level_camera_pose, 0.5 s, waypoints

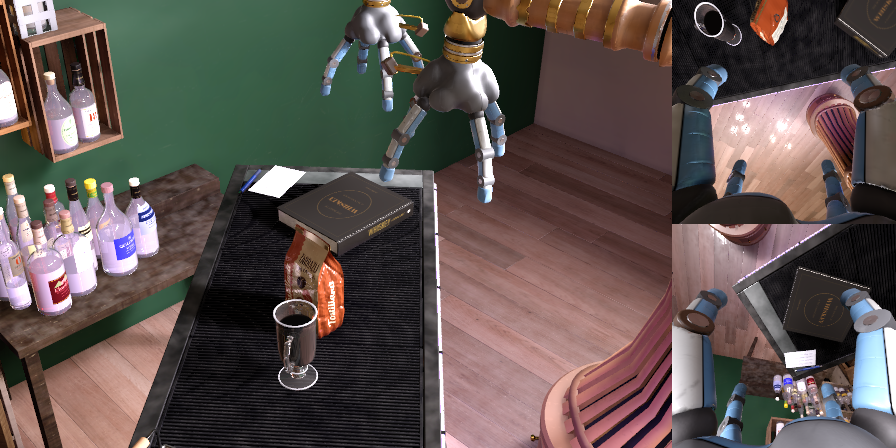R 77 745 1744, -1 100 -2, -97 -2 -22, 195, tips 0 -110 179, 109 0 179, 0 109 179, -109 0 179. L 171 658 1229, -8 100 2, -47 -6 88, 195, tips 0 110 179, 110 0 179, 0 -110 179, -110 0 179. Camera 1023, 0 54 84, 100 1 0
R519686686499600498403498478195t500500500i500500500m500500500r500500500 L543664557492600502453494588195t500500500i500500500m500500500r500500500

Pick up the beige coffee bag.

L536666558488599503452492587175t500488500i486500500m500514500r514500500
